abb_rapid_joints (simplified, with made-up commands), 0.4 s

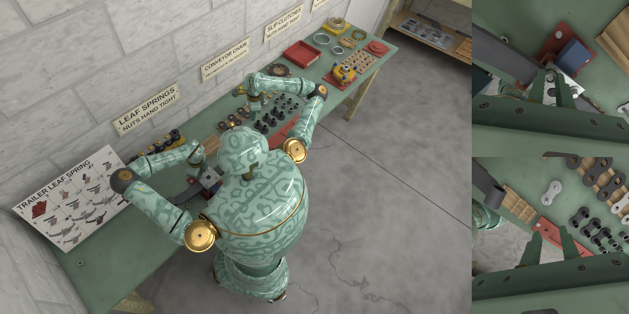R joints 127 74 -92 126 156 -131 49, 382 -326 244, 0 0 -100, 79 -62 0, 31. L joints 121 18 -107 122 -105 85 -79, 369 35 124, 1 0 -100, 44 -90 0, 18. Torso joints 249. Base. Camera -188 339 1268, 38 -37 -85, -70 -72 0
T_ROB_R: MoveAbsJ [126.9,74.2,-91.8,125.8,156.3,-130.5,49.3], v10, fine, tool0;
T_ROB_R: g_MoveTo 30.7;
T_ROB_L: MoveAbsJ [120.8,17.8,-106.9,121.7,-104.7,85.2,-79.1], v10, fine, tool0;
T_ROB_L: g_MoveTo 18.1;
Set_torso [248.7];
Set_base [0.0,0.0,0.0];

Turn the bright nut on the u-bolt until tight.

T_ROB_L: MoveAbsJ [123.8,16.8,-109.9,121.8,-101.2,81.1,-133.4], v30, fine, tool0;
T_ROB_L: g_MoveTo 0.1;
Set_base [0.2,0.1,0.0];
